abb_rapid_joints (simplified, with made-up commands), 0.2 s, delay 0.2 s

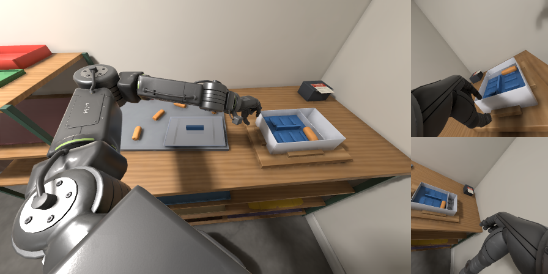R joints 15 132 17 109 -55 70 -153, 399 -317 389, 0 0 -100, 100 0 0, 81, tips 13 -10 103, 18 89 104, 3 90 105, -11 90 102, -24 88 86. L joints 98 58 -99 125 43 -42 68, 530 105 146, 30 -28 -91, -84 37 -39, 20, tips 12 -17 105, 12 -62 105, 5 -36 62, -8 -34 55, -18 -32 49. Torso joints 626. Base. Head 33 48. Camera 118 42 474, 56 36 -75, 54 -84 0
T_ROB_R: MoveAbsJ [15.3,131.7,17.1,108.6,-55.0,70.2,-153.3], v10, fine, tool0;
T_ROB_R: g_MoveTo 80.6;
T_ROB_R: Set_thumb [12.5,-10.4,103.3];
T_ROB_R: Set_index [17.8,89.0,104.3];
T_ROB_R: Set_middle [3.3,89.6,105.3];
T_ROB_R: Set_ring [-10.6,89.9,102.2];
T_ROB_R: Set_little [-23.7,87.8,85.8];
T_ROB_L: MoveAbsJ [98.3,58.1,-99.0,124.8,43.4,-42.0,68.2], v10, fine, tool0;
T_ROB_L: g_MoveTo 19.7;
T_ROB_L: Set_thumb [12.4,-16.7,104.9];
T_ROB_L: Set_index [12.5,-61.6,105.5];
T_ROB_L: Set_middle [5.5,-36.5,62.1];
T_ROB_L: Set_ring [-7.9,-33.7,55.0];
T_ROB_L: Set_little [-17.5,-32.3,49.3];
Set_torso [625.5];
Set_base [0.0,0.0,0.0];
Set_head [32.8,48.3];

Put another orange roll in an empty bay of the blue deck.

T_ROB_R: MoveAbsJ [15.1,131.9,17.3,108.1,-54.8,70.4,-153.5], v10, fine, tool0;
T_ROB_L: MoveAbsJ [100.0,81.0,-97.8,137.5,51.0,-48.1,70.5], v500, fine, tool0;
T_ROB_L: g_MoveTo 19.6;
T_ROB_L: Set_thumb [12.6,-16.8,104.9];
T_ROB_L: Set_index [13.1,-62.2,105.4];
T_ROB_L: Set_middle [5.4,-36.6,61.7];
T_ROB_L: Set_little [-17.5,-33.3,50.3];
Set_torso [623.6];
Set_base [0.2,0.0,0.0];
